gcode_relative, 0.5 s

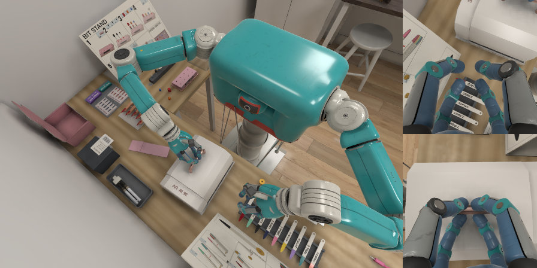R 412 -34 142, -5 62 -78, 76 -48 -43, 13, tips 0 -12 123, 11 0 122, 0 15 122, -15 0 122. L 432 189 219, 30 -53 -79, -34 -83 44, 22, tips 0 18 123, 18 0 123, 0 -18 123, -18 0 123. Base. Camera 545 188 828, -29 -35 -89, -65 75 -9

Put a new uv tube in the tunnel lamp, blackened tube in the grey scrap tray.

T1 G91 G1 X-2.8 Y5.4 Z-5.8 A-1.2 B0.0 C0.1 S0.0
T1 M100 (thumb) 0.0 0.9 -0.7
